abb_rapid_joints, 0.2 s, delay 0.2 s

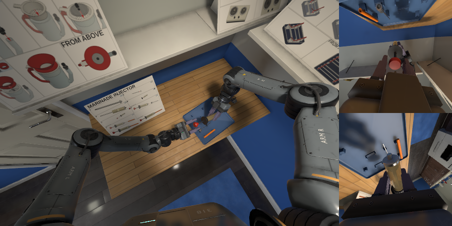R joints 80 40 -119 65 -72 39 7, 427 -316 148, -46 36 -81, -87 -34 35, 32. L joints 58 11 -126 86 36 -6 -135, 388 -193 172, 30 -93 -19, 93 24 28, 44. Torso joints 786. Base. Head -9 69. Camera 215 -8 873, 36 -5 -93, -15 -99 0
T_ROB_R: MoveAbsJ [80.4,39.7,-118.6,65.1,-72.2,39.4,6.8], vmax, fine, tool0;
T_ROB_R: g_MoveTo 32.1;
T_ROB_L: MoveAbsJ [57.8,11.3,-126.2,85.8,35.8,-6.2,-134.6], vmax, fine, tool0;
T_ROB_L: g_MoveTo 44.5;
Set_torso [786.3];
Set_base [0.0,0.0,0.0];
Set_head [-8.6,68.8];

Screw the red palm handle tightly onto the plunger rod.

T_ROB_R: MoveAbsJ [79.8,46.9,-114.3,73.4,-66.6,33.7,9.5], vmax, fine, tool0;
T_ROB_R: g_MoveTo 0.0;
T_ROB_L: MoveAbsJ [49.4,16.0,-112.7,87.0,25.7,-2.1,-93.0], vmax, fine, tool0;
Set_base [0.0,0.1,0.0];
Set_head [-8.5,68.8];
